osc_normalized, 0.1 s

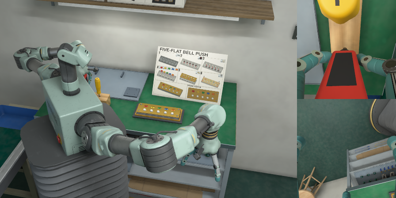R 383 -437 276, 0 0 -100, 0 100 0, 142, tips 0 -82 147, 71 41 147, -71 41 147. L 200 478 139, 3 -1 -100, -17 -99 1, 39, tips 0 25 146, 29 -18 145, -20 -12 145. Base. Camera -227 -1130 1254, 38 71 -60, 88 -47 0

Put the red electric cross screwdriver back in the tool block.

[0.000, 0.000, 0.000, 0.000, 0.000, 0.000, -1.00, 0.000, 0.000, 0.000, 0.000, 0.000, 0.000, 0.000, 0.000, 0.000, 0.000, 0.000, 0.000, 0.000, 0.000, 0.000, 0.42, 0.000, 0.008, 0.000, 0.013, -0.003, -0.005, -0.003, -0.007, 0.001, 0.000, 0.000, 0.000]
